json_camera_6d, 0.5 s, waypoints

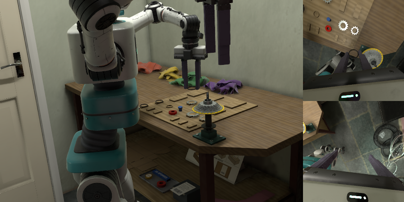R 155 -114 895, 8 95 31, 6 31 -95, 128. L 168 -62 1565, 7 94 32, 91 8 -41, 40. Base. Camera 650, -8 -94 -32
{"right": {"position": [0.155, -0.114, 0.895], "rotation": [0.995, -0.097, 0.036, 0.064, 0.310, -0.949], "gripper": 0.128}, "left": {"position": [0.168, -0.062, 1.565], "rotation": [0.414, -0.323, 0.851, 0.908, 0.078, -0.412], "gripper": 0.040}, "base": [0.000, 0.000, 0.000]}

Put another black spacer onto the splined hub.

{"right": {"position": [0.155, -0.114, 0.895], "rotation": [0.995, -0.096, 0.036, 0.064, 0.312, -0.948], "gripper": 0.128}, "left": {"position": [0.213, -0.055, 1.474], "rotation": [0.415, -0.319, 0.852, 0.907, 0.070, -0.415], "gripper": 0.030}, "base": [0.000, 0.000, 0.000]}
